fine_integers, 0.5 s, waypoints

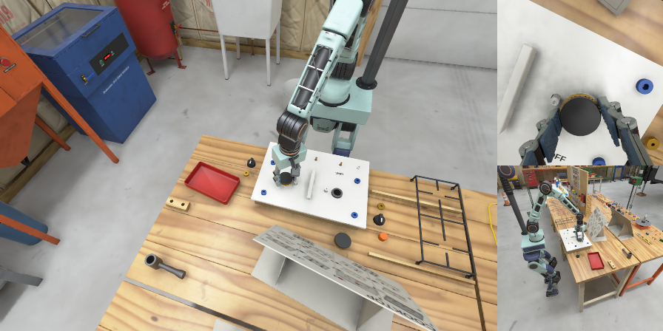R 464 -100 944, -1 0 -100, 65 -76 0, 54. Base. Camera 934 -41 1717, -52 -22 -82, -31 95 -6
46416,-10049,94390,-29463,-10872,124,5418,0,0,0

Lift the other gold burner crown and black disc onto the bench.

47676,-10692,97890,-29459,-10761,163,4675,10,2,-2
